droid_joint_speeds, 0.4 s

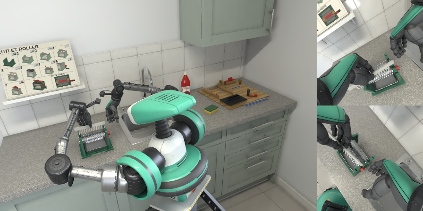R joints 110 42 -74 100 91 -96 70, 494 -97 1092, -32 22 -92, 93 -10 -35, 59, tips 15 9 124, 21 84 126, 4 84 125, -12 84 121, -27 86 109. L joints 110 37 -76 95 86 -71 35, 557 25 1112, -3 -17 -99, -88 48 -6, 0, tips 15 -41 124, 21 -55 125, 3 -53 126, -12 -50 122, -27 -50 109. Torso joints 212. Base. Camera -453 695 1805, 54 -70 -47, -82 -58 -7

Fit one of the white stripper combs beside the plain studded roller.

[-0.22, 0.47, 0.02, 0.57, -0.03, 0.35, -0.20, 0.38, 0.000, 0.000, 0.000, 0.000, 0.000, 0.000, 0.000, 0.000, 0.000, 0.000, 0.000, 0.000, 0.000, 0.000, 0.000, -0.18, -0.55, 0.08, -0.94, 0.15, 0.29, -0.52, 1.00, 0.000, 0.000, 0.000, 0.000, 0.000, 0.000, 0.000, 0.000, 0.000, 0.000, 0.000, 0.000, 0.000, 0.000, 0.000, 0.004, 0.000, 0.000, 0.000]
